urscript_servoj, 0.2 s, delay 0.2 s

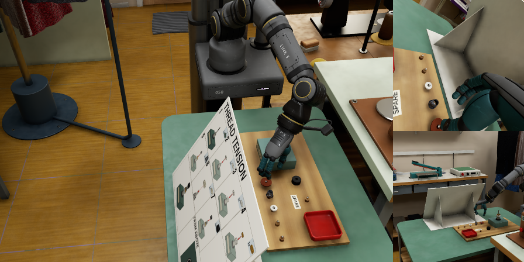R joints -9 46 4 67 -44 60 88, 626 26 93, -1 0 -100, 56 -83 -1, 36, tips 13 15 104, 20 63 105, 5 63 105. Torso joints 492. Base. Camera 1277 -230 840, -74 7 -67, 11 99 -2
servoj([-0.1626, 0.7977, 0.0778, 1.1738, -0.7641, 1.0556, 1.5351])
rq_move(143)
set_thumb([0.013, 0.015, 0.104])
set_index([0.020, 0.063, 0.105])
set_middle([0.005, 0.063, 0.105])
set_torso([0.492])
set_base([0.000, 0.000, 0.0000])

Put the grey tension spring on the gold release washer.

servoj([-0.1529, 0.9509, 0.0601, 1.0426, -0.7704, 1.0140, 1.5321])
rq_move(145)
set_thumb([0.013, 0.016, 0.104])
set_middle([0.005, 0.064, 0.105])
